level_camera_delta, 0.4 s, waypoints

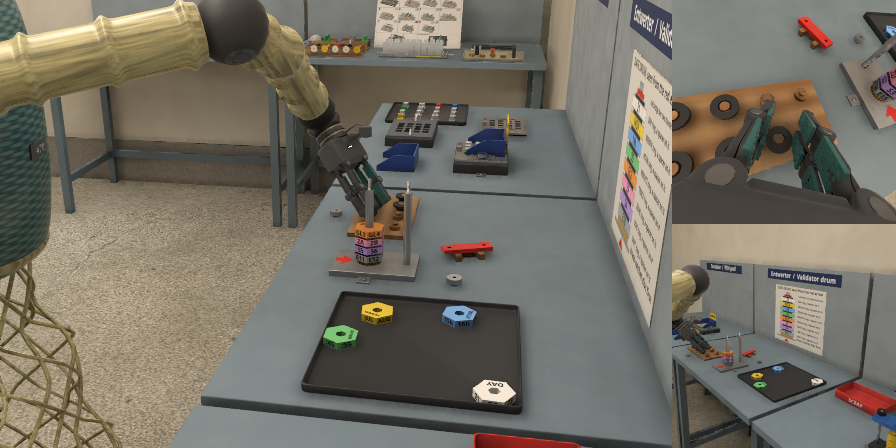R 71 544 1542, 51 74 -43, -65 0 -76, 33. Base. Camera 591, 0 36 93, 100 1 0

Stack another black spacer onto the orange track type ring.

R500491500500500500492 B500500500
